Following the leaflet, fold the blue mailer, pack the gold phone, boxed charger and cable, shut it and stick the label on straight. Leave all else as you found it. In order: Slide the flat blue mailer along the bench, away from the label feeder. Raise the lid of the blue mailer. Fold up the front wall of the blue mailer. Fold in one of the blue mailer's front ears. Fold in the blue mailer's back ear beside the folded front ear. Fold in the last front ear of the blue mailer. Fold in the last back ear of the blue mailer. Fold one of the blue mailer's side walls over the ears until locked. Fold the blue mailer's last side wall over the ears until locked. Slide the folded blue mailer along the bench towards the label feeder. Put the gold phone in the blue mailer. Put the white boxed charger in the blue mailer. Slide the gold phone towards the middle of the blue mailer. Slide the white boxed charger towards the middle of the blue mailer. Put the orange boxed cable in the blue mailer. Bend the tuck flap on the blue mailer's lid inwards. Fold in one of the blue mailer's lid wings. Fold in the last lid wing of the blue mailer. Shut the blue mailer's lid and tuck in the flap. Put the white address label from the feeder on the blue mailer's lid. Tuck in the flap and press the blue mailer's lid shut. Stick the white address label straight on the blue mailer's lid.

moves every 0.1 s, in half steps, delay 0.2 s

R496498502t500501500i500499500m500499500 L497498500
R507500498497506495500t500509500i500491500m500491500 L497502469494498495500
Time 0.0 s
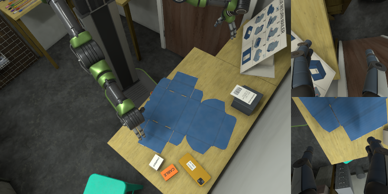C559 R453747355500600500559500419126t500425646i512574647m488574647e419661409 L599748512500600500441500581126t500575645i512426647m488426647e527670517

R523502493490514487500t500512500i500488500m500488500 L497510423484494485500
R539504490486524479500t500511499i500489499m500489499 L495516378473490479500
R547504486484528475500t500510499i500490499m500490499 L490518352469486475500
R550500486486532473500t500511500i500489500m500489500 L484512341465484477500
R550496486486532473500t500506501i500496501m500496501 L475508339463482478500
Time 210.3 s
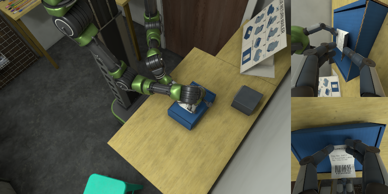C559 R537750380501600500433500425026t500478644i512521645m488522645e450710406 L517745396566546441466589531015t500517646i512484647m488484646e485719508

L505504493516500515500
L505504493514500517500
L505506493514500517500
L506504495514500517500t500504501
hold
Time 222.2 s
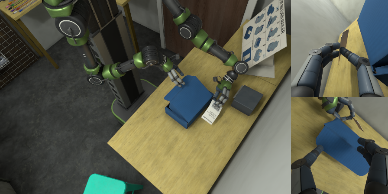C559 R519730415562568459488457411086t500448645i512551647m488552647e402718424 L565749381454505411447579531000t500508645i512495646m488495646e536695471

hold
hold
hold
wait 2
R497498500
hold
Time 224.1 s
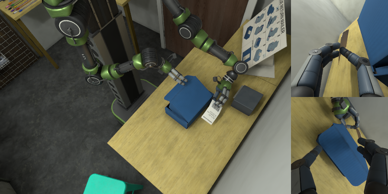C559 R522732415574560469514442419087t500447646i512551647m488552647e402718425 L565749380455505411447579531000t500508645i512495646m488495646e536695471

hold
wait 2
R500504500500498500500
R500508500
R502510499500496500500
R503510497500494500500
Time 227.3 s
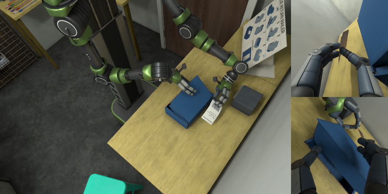C559 R531738403570568477509460409087t500447645i512551647m488552647e415719424 L565749380455505411447579531000t500508645i512494646m488495646e536695471

R487516500516524500500
R485522505506520500500
R484530509
R486532512
R489524509m500498500
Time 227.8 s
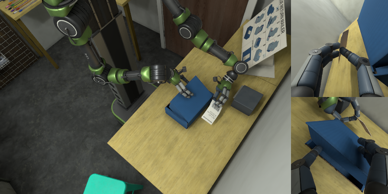C559 R529741403566570474496469405088t500447645i512551647m488553647e411719425 L565749381455505411447579531000t500508645i512494646m488495646e536695471

Rt500502500
R496506501
Rm500497500
hold
hold
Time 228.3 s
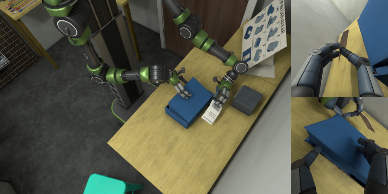C559 R528744404566570473495468405089t500447645i512551647m488553647e409719425 L565749381455505411447579531000t500508645i512494646m488495646e536695471

R494504502507500499500m500497500
R491506505513498500500
R488508508514496498500
R485508510514496498500t500503501
R487508509517496498500
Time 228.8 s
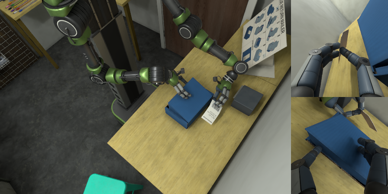C559 R527745405566571477497473404088t500446645i512551647m488553646e409719426 L565749381455505411447579531000t500508645i512494646m488495646e536695471

R487510509518498500500m500496500
R491510505521498500500t500499500
R493510504521496500500t500498500
R496510501523496499500m500497501
R497510500523498499500
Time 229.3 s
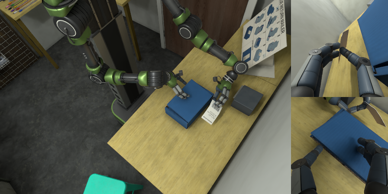C559 R525747406567573488499485401086t500448646i512551647m488552646e408719426 L565749380455505411447579531000t500508645i512494646m488495646e536695471

R497512500523498499500
R497514500521500500500t500499499
R498512501516500500500m500498500
R498506501
hold
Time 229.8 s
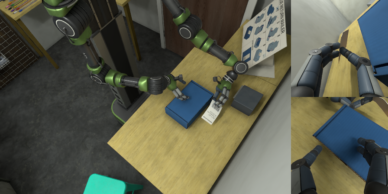C559 R525749406567574499500499400087t500447645i512551647m488551647e410719426 L565749380455505411447579531000t500508645i512494646m488495646e536695471

hold
hold
R495484497t500505501i500496500m500494501 L508494494503496497500
R490464488t500513500i500488500m500487500 L514488485508492494500
R478450469 L511478485515488487500
R466446451t500511500i500488500m500488500 L502468490521482482500
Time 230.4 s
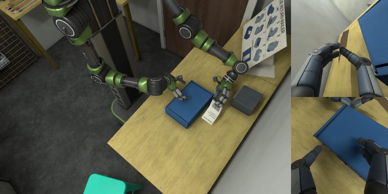C559 R524748406567574500500500400078t500452646i512547647m488546647e410719426 L566748380456506411448579531000t500508645i512494646m488495646e536695471

R458452436504504505500t500512500i500488500m500488500 L492460497525478476500
R460462426506514513500t500512500i500488500m500488500 L482450500528472474500
R468472419511526525500t500508500i500493500m500493500 L473444502526466472500
R475482419513536534500t500504499i500497499 L464438504526462472500
R482486418514544541500t500502500i500497500m500498500 L456436506522458471500
